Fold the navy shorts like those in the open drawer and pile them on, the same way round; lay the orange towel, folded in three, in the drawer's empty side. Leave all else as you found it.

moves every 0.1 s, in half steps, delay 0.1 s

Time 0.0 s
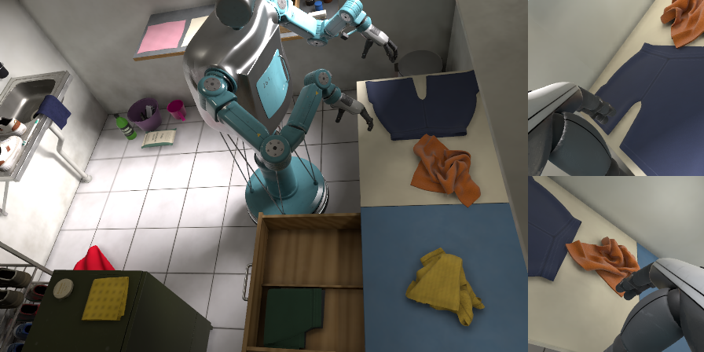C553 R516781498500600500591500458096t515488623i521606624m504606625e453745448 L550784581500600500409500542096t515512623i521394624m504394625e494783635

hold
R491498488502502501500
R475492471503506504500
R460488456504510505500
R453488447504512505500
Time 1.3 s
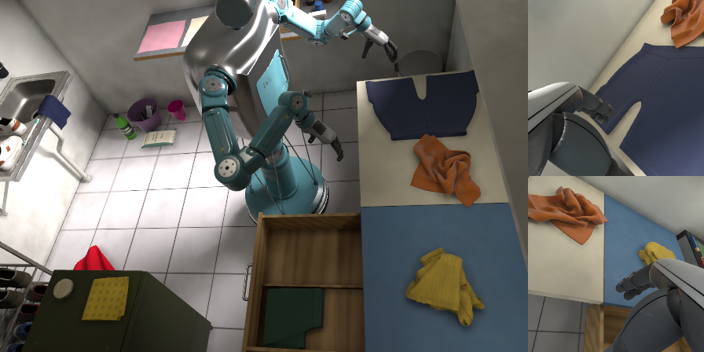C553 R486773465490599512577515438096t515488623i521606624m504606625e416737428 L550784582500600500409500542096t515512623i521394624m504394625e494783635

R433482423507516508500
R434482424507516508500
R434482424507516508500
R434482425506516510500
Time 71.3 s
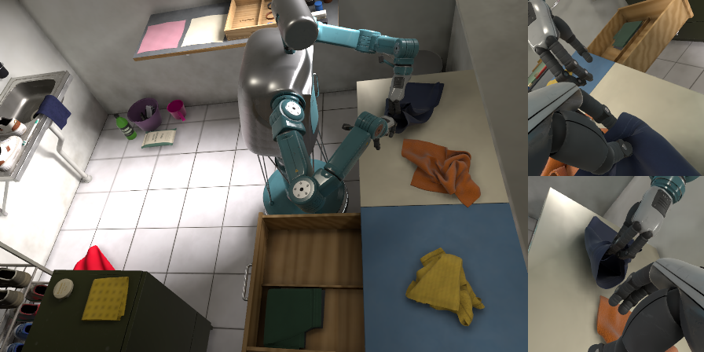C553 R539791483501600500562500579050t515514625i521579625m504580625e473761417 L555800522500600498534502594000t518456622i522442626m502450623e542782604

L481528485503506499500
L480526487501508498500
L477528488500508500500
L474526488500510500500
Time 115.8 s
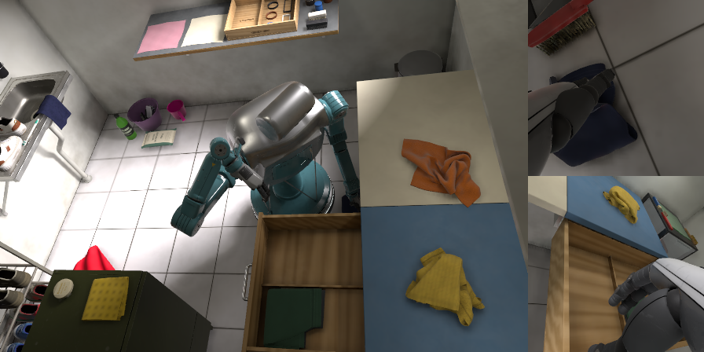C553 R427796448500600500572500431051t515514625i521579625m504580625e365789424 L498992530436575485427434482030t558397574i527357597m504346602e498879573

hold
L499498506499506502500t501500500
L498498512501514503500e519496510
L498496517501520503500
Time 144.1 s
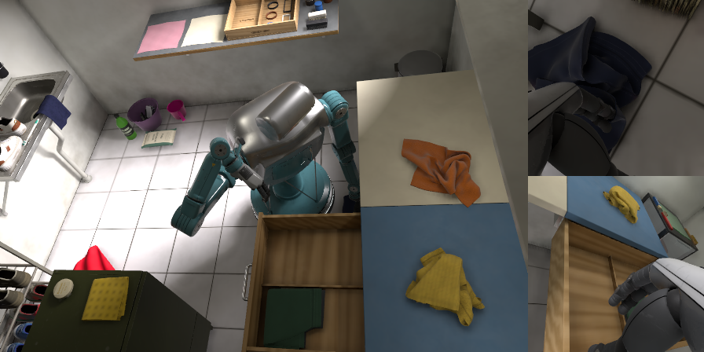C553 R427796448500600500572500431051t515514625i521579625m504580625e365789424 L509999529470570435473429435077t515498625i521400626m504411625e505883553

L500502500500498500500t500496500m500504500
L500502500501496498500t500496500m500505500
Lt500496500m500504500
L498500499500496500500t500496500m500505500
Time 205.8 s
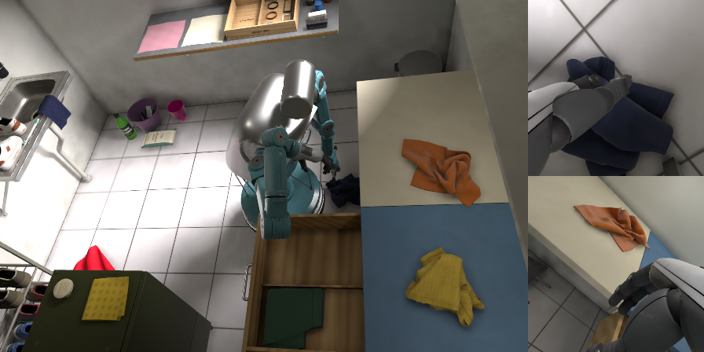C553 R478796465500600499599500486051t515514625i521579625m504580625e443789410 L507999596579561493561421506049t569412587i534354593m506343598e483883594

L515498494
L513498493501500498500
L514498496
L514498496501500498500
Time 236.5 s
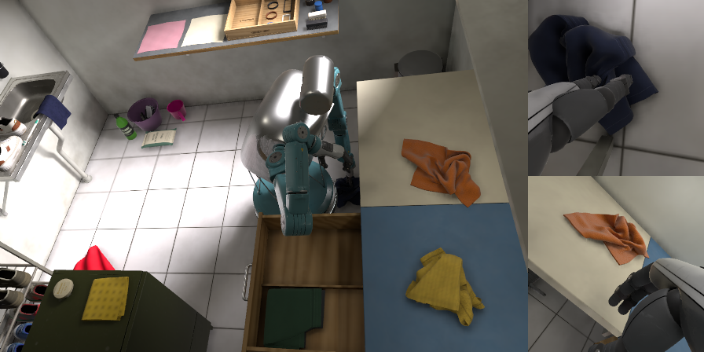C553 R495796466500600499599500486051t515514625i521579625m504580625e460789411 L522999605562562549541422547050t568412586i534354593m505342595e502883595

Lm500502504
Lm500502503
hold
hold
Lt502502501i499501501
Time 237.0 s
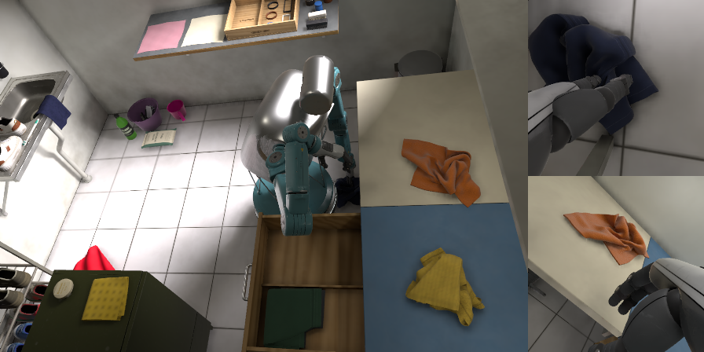C553 R495796466500600499599500486051t515514625i521579625m504580625e460789411 L523999605562562549541422547049t569412586i534354593m505343597e502883595

Lt510522512i496504505m500503504
Lt504559528i492509510m499511509
Lt477592530i489511510m499519511
Lt442599511i490511508m499519506
Lt446570496i494508505m499516502
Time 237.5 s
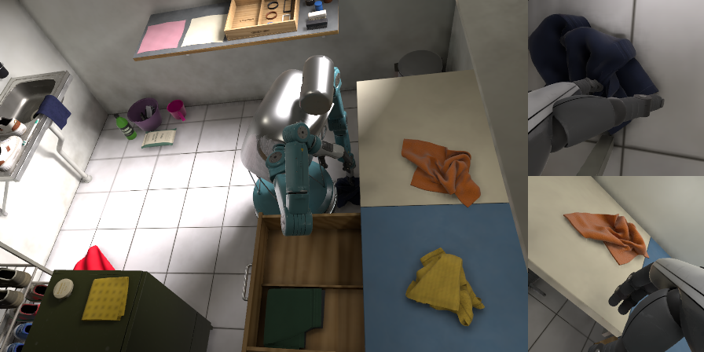C553 R495796466500600499599500486051t515514625i521579625m504580625e460789411 L523999605562562549541422547091t573464613i527362602m505354606e502883595

Lt465538486i497505503
Lt486515490i498503502m500505500
Lt495506494i499502501m500501500
Lt497501497
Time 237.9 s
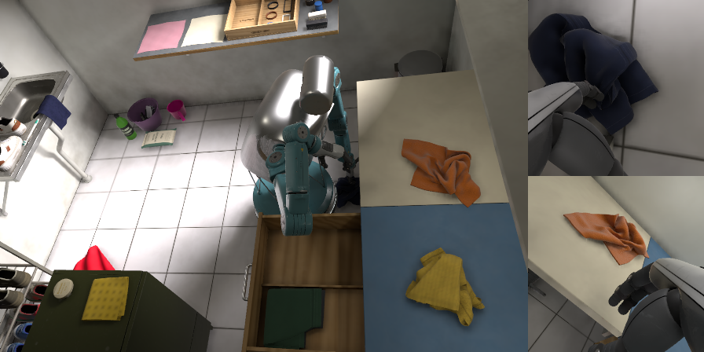C553 R495796466500600499599500486051t515514625i521579625m504580625e460789411 L523999605562562549541422547096t518536608i521370607m504370608e502883595

Lt498500499
hold
L500496500
L500490500500498500500
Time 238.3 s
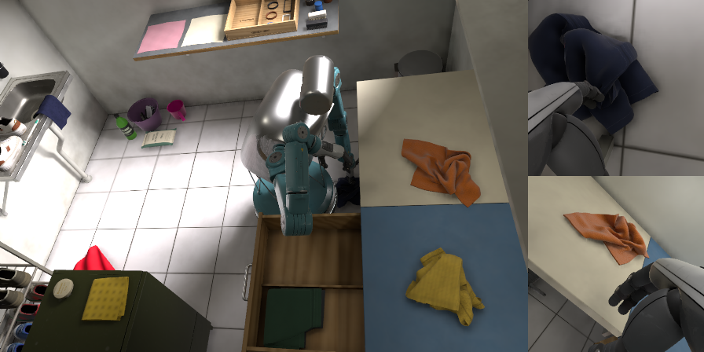C553 R495796466500600499599500486051t515514625i521579625m504580625e460789411 L523999605562562549541422547096t515536606i521371608m504370608e502883595

L504484502
L504480500i500499499
L504478502499500502500
L504480502
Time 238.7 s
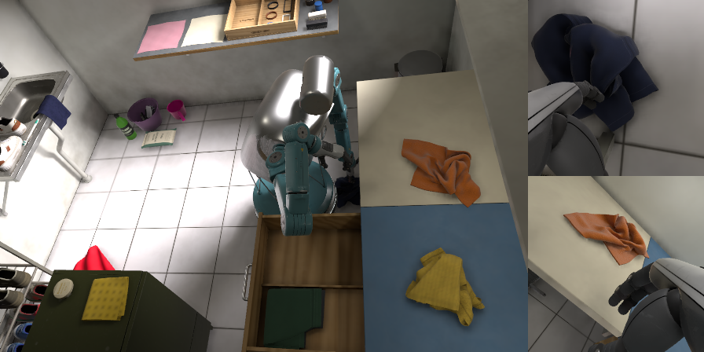C553 R495796466500600499599500486051t515514625i521579625m504580625e460789411 L523999605561562549541422547096t515536606i521371607m504370608e505881609

L502480501497500501500
L500478500497500501500
L500478500499500502500
L501478498499500502500
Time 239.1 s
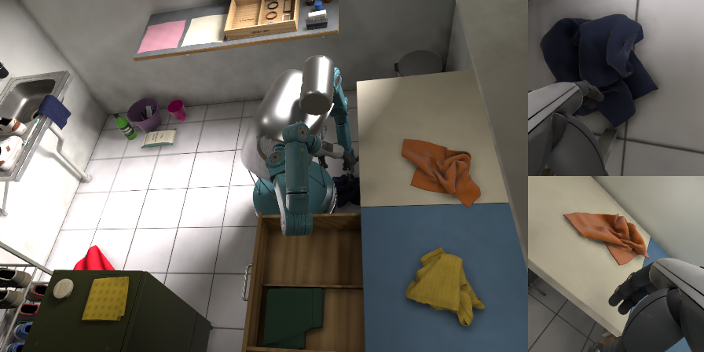C553 R495796466500600499599500486051t515514625i521579625m504580625e460789411 L523995605560563548542423548096t515536606i521370607m504370608e506878617

L500476496498498504500
L498476495
L497482496499498502500
L498490499
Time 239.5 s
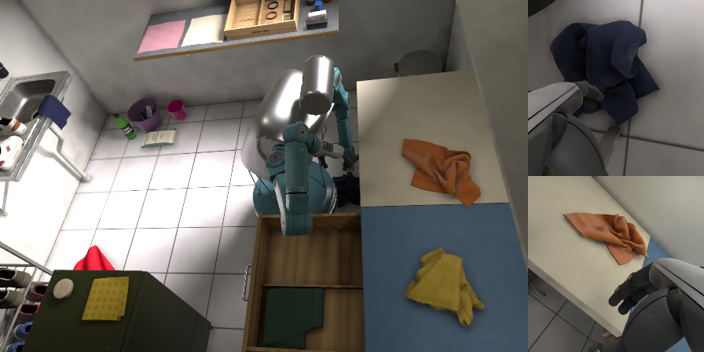C553 R495796466500600499599500486051t515514625i521579625m504580625e460789411 L523991604559565548543424549096t515536606i521370607m504370608e508876621

hold
hold
hold
L491500495498492504500
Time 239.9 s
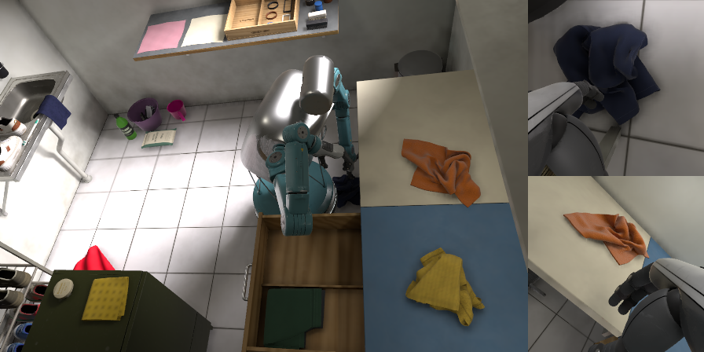C553 R495796466500600499599500486051t515514625i521579625m504580625e460789411 L523990604558565549543425550096t515536606i521370607m504370608e508875622

L481498492497482505500
L475498491495476504500
L473500492495474504500
L473500492495474504500
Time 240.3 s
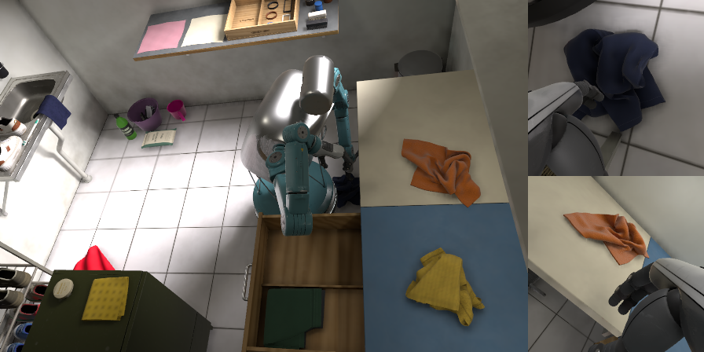C553 R495796466500600499599500486051t515514625i521579625m504580625e460789411 L518990603548569555537428558096t515536606i521370607m504370608e507876623

L472500489496474503500
L472500489496474503500
L471500491495476504500
L471500491494476503500
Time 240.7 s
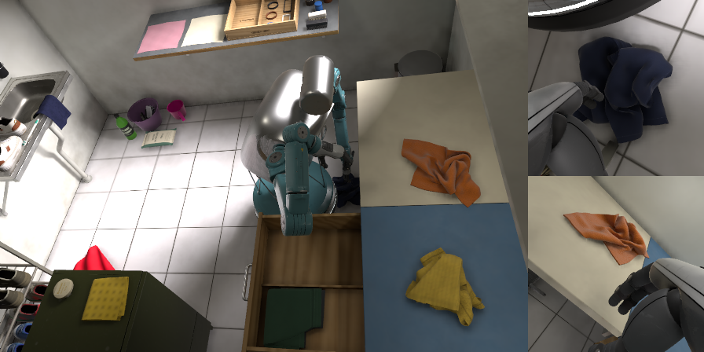C553 R495796466500600499599500486051t515514625i521579625m504580625e460789411 L512990601537571560528430566096t515536606i521370607m504370608e504876622

L471500491495474502500
L469500490495474502500
L472498489495476502500
L482498495497486501500
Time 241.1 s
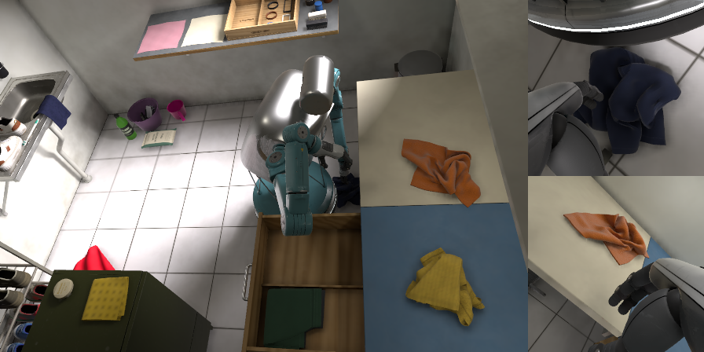C553 R495796466500600499599500486051t515514625i521579625m504580625e460789411 L504990599522574563515434573096t515536606i521370607m504370608e499876623

L494500499
hold
hold
hold
B494494500
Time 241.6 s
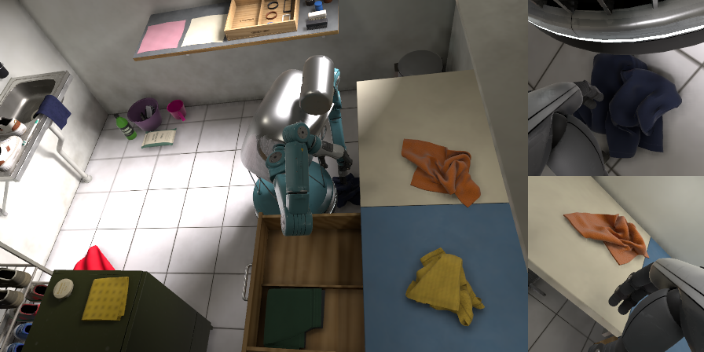C553 R495796466500600499599500486051t515514625i521579625m504580625e460789411 L503990599521575563513434574096t515536606i521370607m504370608e498876623

B485485500
B479480500
B482484500
B492493500
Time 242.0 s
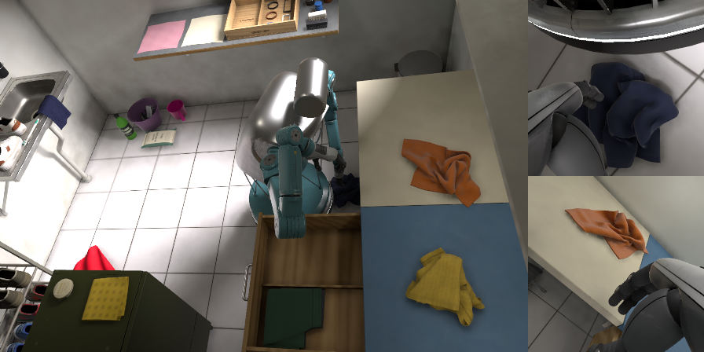C553 R487796463500600499599500486051t515514625i521579625m504580625e450789408 L495989596521575563513434574096t515536606i521370607m504370608e489876620

hold
hold
hold
hold
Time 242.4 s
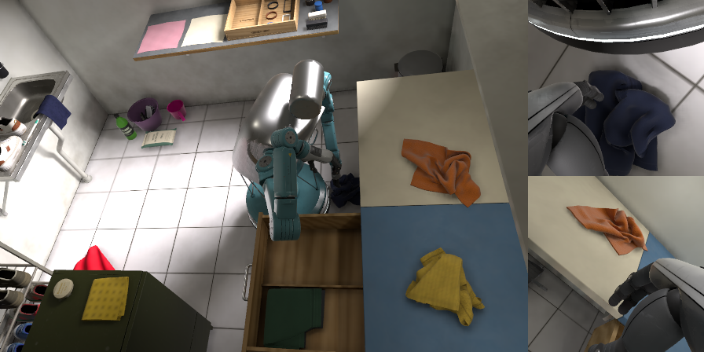C553 R486797463500600499599500486051t515514625i521579625m504580625e450789408 L494990596521575563513434574096t515536606i521370607m504370608e489876620

hold
B500500499
B497503494
B492508484
B486514473
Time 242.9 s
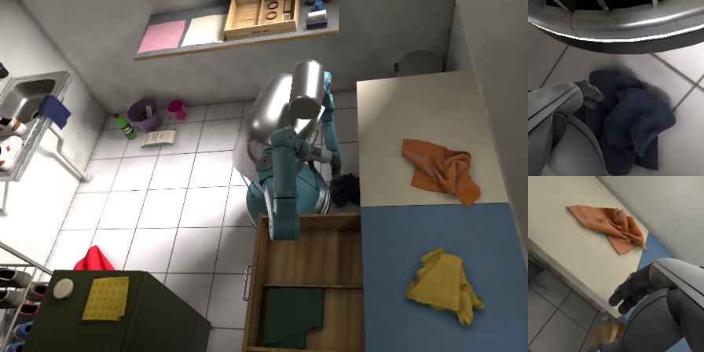C553 R485797463500600500599500485051t515514625i521579625m504580625e449789408 L494990596522575563514434574096t515536606i521370607m504370608e489876620

B482519462
B478524453
B474529445
B471533438
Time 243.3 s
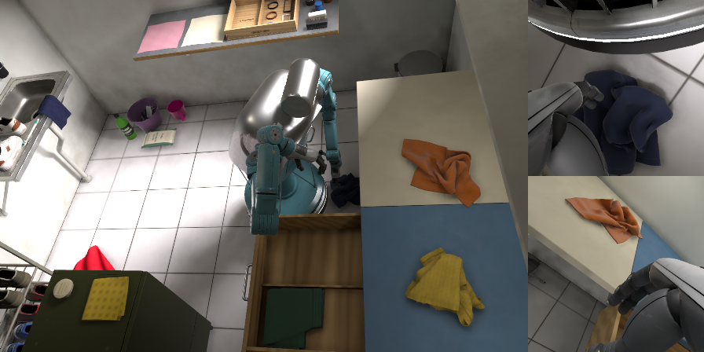C553 R469797468500600500596500472051t515514625i521579625m504580625e422789420 L495990598530574560524434571096t515536606i521370607m504370608e494876623

B469536432
B467538427
B466540424
B465541423
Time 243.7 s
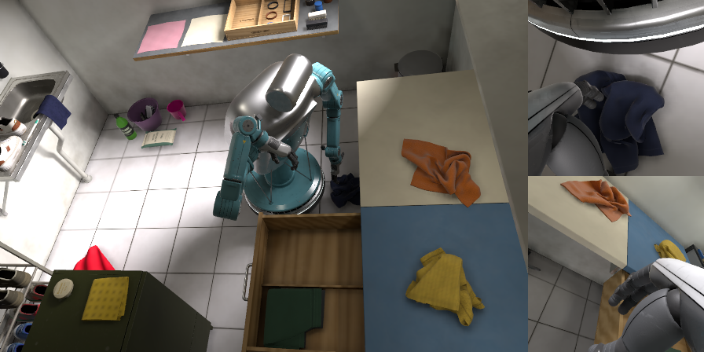C553 R444796480500600500588500452051t515514625i521579625m504580625e388789444 L498990602542574552538434564096t515536606i521370607m504370608e503876627

B465541423
B466539425
B468538428
B470535433
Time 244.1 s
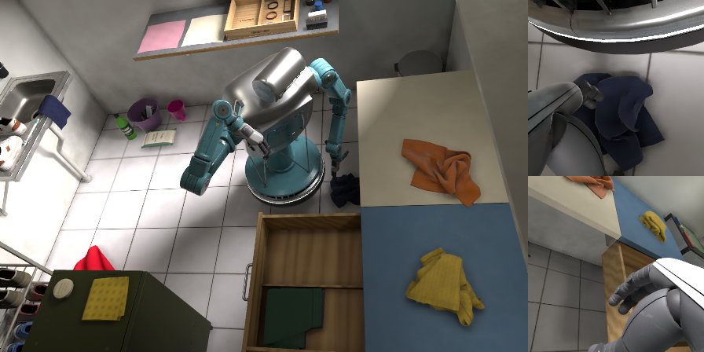C553 R422796500500600499574500433051t515514625i521579625m504580625e358789477 L502990605553574541552434554096t515536606i521370607m504370608e513876628

B472532439
B475528446
B479523454
B484518464
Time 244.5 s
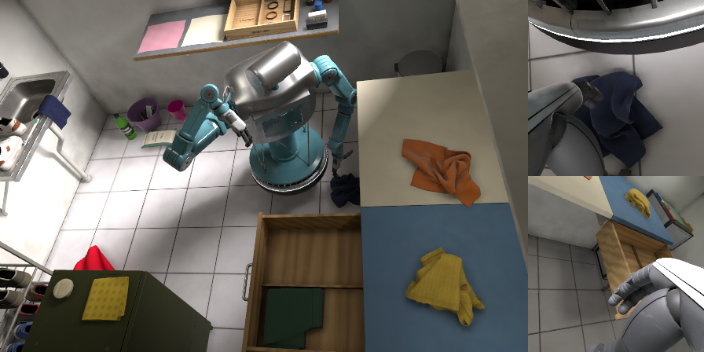C553 R409796516500600499562500422051t515514625i521579625m504580625e345789500 L506990607559575531560434544096t515536606i521370607m504370608e518876628

B488513475
B493507485
hold
hold
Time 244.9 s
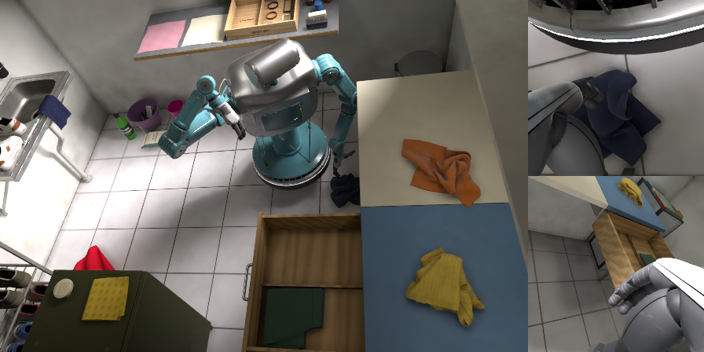C553 R403796525500600499555500417051t515514625i521579625m504580625e338789514 L507990607561575526564434539096t515536606i521370607m504370608e522876627

hold
hold
hold
L505500512500486500500t500497504i500504504m500504504
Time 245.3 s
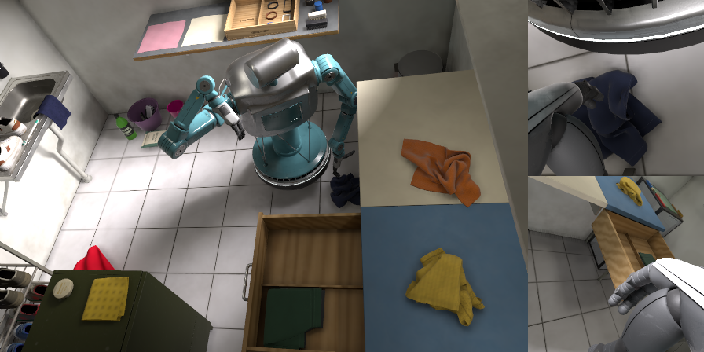C553 R403796524500600500555500417051t515514625i521579625m504580625e338789514 L507990607561575526564434539096t515536606i521370607m504370608e522876627

L511500522500470500500t500496503i500503502m500502501
L513500526501464498500t500498502i500501502m500501502
L513500523501466498500t500496503i500504504m500505504
L509500521501466498500t500497503m500504504
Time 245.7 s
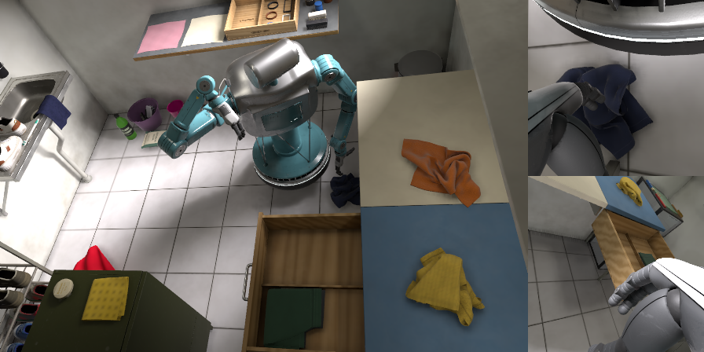C553 R403796525500600500555500417051t515514625i521579625m504580625e338789514 L509990612555574538554433551096t515533609i521373609m504372610e522875629

L507500520501466498500t500494505i500508506m500507506
L506500519501466498500t500491506i500507505m500505504
L504500518503466499500t500491506i500506504m500507505
L502500517503466499500t500493504i500505504m500506504
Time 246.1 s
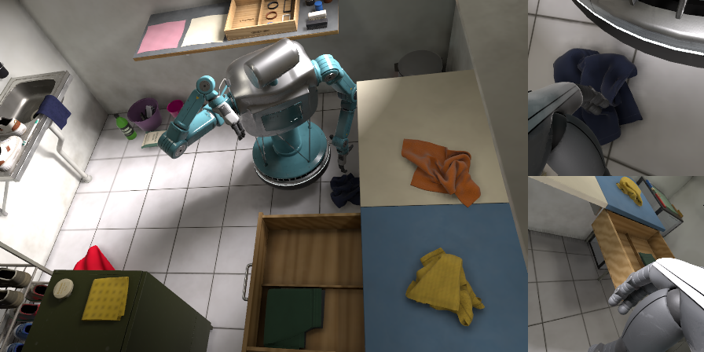C553 R403796525500600500555500417051t515514625i521579625m504580625e338789514 L510990617543573553537432563096t515524616i521382616m504380617e521874633

L501500514501466498500t500495503i500505504m500507505
L498500512501466498500t500496502i500506503
L495500513503466499500t500495503i500508504m500505503
L494500511502466501500t500494504i501507504m500506503
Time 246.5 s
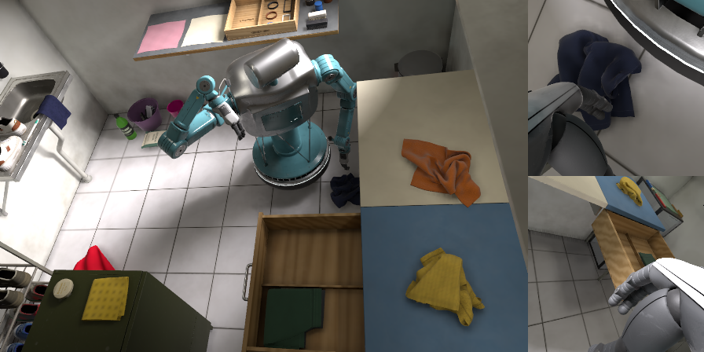C553 R403796525500600500555500417051t515514625i521579625m504580625e338789514 L510990620530572562522431569096t515518620i521388620m504387622e520874635

L493500510502466501500t500493504i501504503m500506503
L492500507503466499500i500506502m500505502
L490500506503466499500t500494502i500506502m500505501
L489500503503466499500t500497501m500505501
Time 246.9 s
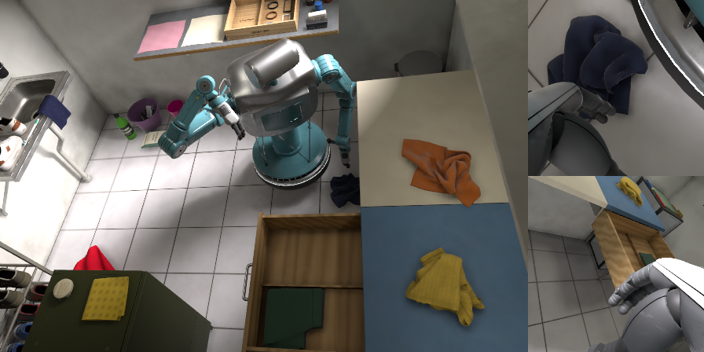C553 R403796525500600500555500417051t515514625i521579625m504580625e338789514 L507989622513571569503430571096t515511623i521395624m504393625e518874636

L489500503504466500500t500496501i500504501m500505500
L490500501504466500500i500506500m500505500
L488502501504466502500t500495500i500506500m500505500
L488502498504466502500t500496500i500505500m500505500
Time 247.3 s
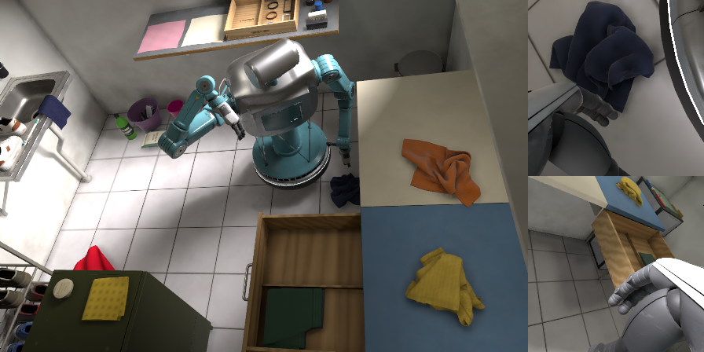C553 R403796525500600500555500417051t515514625i521579625m504580625e338789514 L504989623495569572486428568090t515506625i521402625m504400625e515874637

L491500495504464502500t500496500i500506500m500505500
L492500493504464502500t500496500m500505500
L489500494504468502500t500496500m500505500
L493500496502480501500t500496500
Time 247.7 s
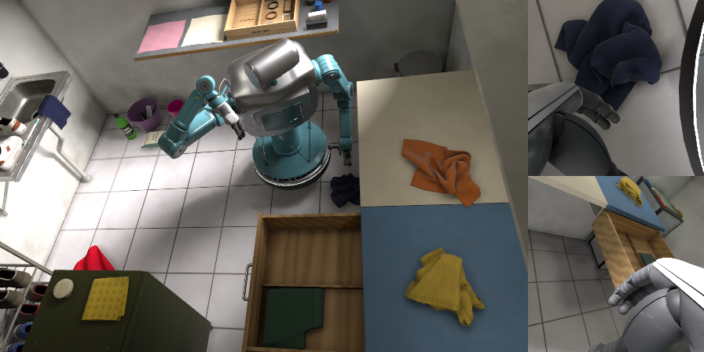C553 R403796525500600500555500417051t515514625i521579625m504580625e338789514 L501990622473566570469426559077t515500625i521409625m504407625e513875636

Lt500493500i500505500m500503500
Lt500499500i500500501m500501500
Li500499500
Li500497500
Lt510493501i501490498m500496501
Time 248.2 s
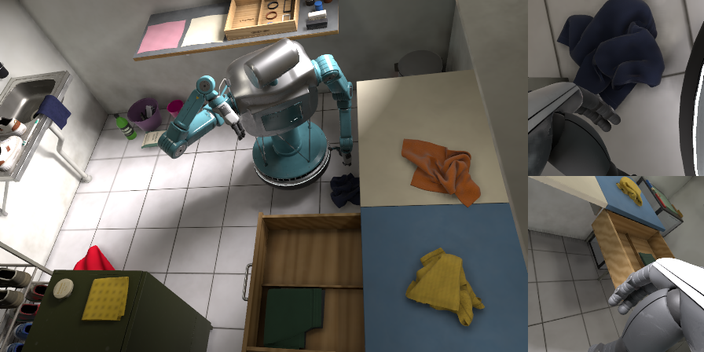C553 R403796525500600500555500417051t515514625i521579625m504580625e338789514 L501990622471566569467425558073t515497625i521409626m504409625e513875636

Lt537473497i505470490m500480500
Lt553445482i510457479m501453489
Lt540424462i511459473m501446478
Lt518439465i508473477m501459475
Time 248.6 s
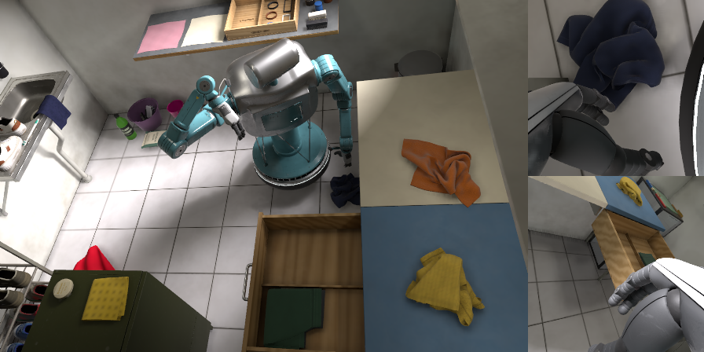C553 R403796525500600500555500417051t515514625i521579625m504580625e338789514 L501990622471566569467425558073t561462618i528373612m504375622e513875636

Lt501464476i504487486m501479482
Lt497488492m501491490
Lt497496498
L498500499500498500500t499498499
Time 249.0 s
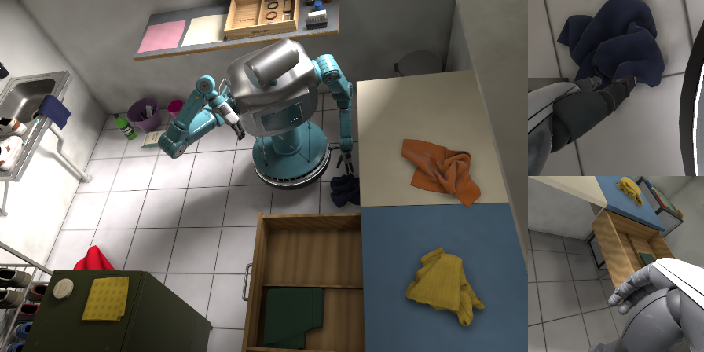C553 R403796525500600500555500417051t515514625i521579625m504580625e338789514 L501990621471566569467425558050t570414587i534354594m506344599e513875636

L491500495500486500500t499499499
L481500492500472500500
L477500488500466500500e490502501
L477500488500464500500
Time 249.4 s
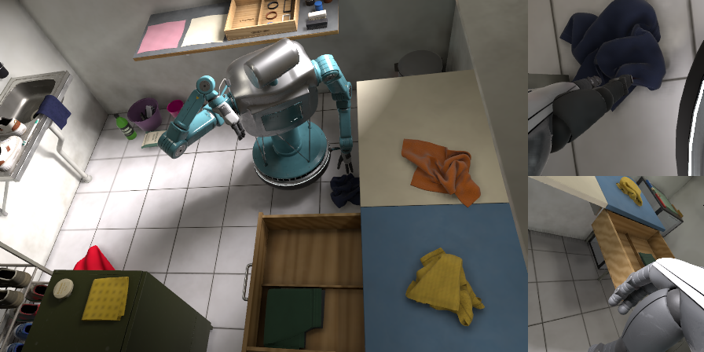C553 R403796525500600500555500417051t515514625i521579625m504580625e338789514 L499990620464566566461425554047t568412587i534354594m506345601e511875637

L480500487499464502500
L480500487501464503500
L483502486501464503500
L485502485500466500500
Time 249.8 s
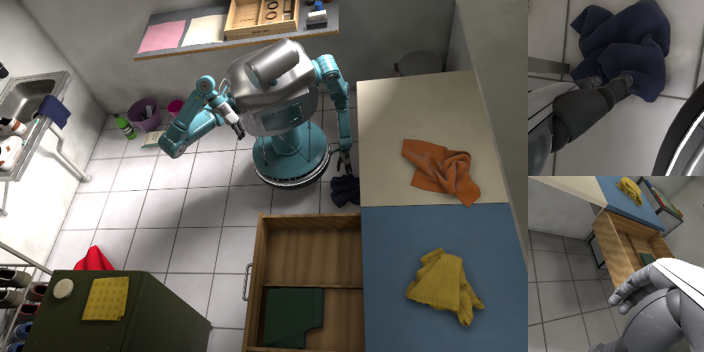C553 R403796525500600500555500417051t515514625i521579625m504580625e338789514 L493990617445566552448425540048t568412586i534354594m506345601e508876637

L485500485500466500500
L486500483498464499500
L487500482497464501500
L489502483499464502500
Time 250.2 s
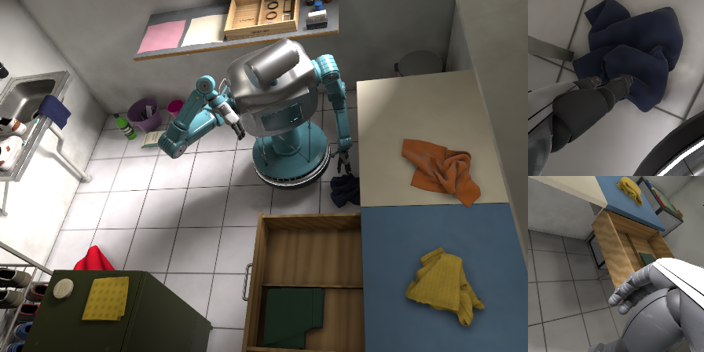C553 R403796525500600500555500417051t515514625i521579625m504580625e338789514 L489990613434566536439425525048t568412586i534354594m506345601e504876638

L492502482500466500500e494500499
L492502482500466500500
L494500481497464501500e497500501
L496502482497464501500e501500503
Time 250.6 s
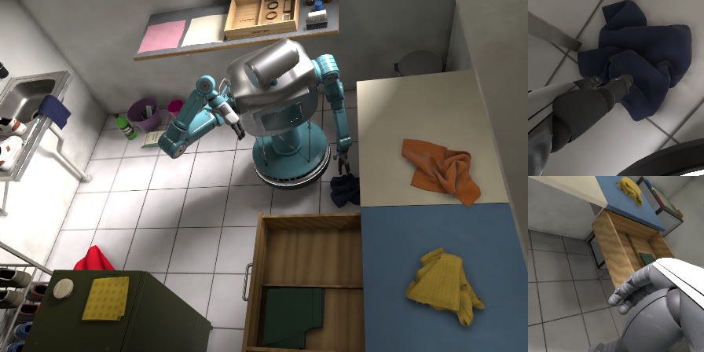C553 R403796525500600500555500417051t515514625i521579625m504580625e338789514 L487990608426565517435425509048t568412586i534354594m506345601e502876638

L498502483500466500500e504500502
L498502483500464500500e504500500
L501500482498464499500e502498501
L502502483498466499500e496500500
